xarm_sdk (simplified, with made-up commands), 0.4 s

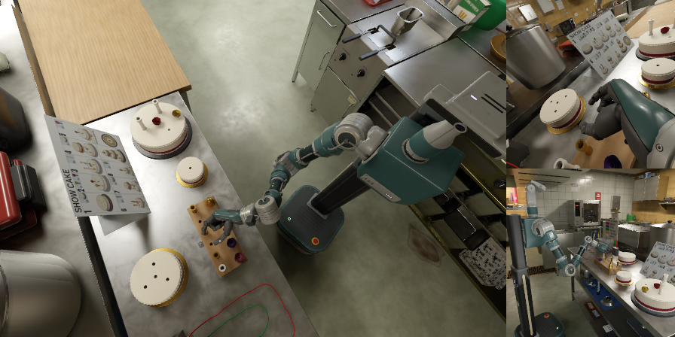R 589 -313 985, 84 5 -53, 6 -100 1, 23, tips 15 20 124, 15 74 126, 6 43 74, -10 41 66, -22 39 59. Base. Camera 619 -181 1822, -35 -21 -91, -65 75 8
arm.set_servo_cartesian([589.2, -312.7, 985.0, 179.0, -57.8, 4.5])
arm.set_gripper_position(206)
arm.move_thumb(15.4, 20.2, 124.3)
arm.move_index(14.8, 73.7, 125.7)
arm.move_middle(6.4, 43.3, 74.2)
arm.move_ring(-9.8, 40.6, 65.6)
arm.move_little(-21.5, 39.3, 59.4)
base.move(0.0, 0.0, 0.0)

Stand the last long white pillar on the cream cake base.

arm.set_servo_cartesian([625.7, -233.7, 977.5, 179.1, -58.0, 11.3])
arm.set_gripper_position(207)
arm.move_thumb(15.4, 20.3, 124.3)
arm.move_index(14.7, 73.4, 125.7)
arm.move_middle(6.4, 43.4, 74.3)
arm.move_ring(-9.8, 40.5, 65.4)
arm.move_little(-21.4, 39.2, 59.6)
base.move(0.0, -0.1, 0.0)
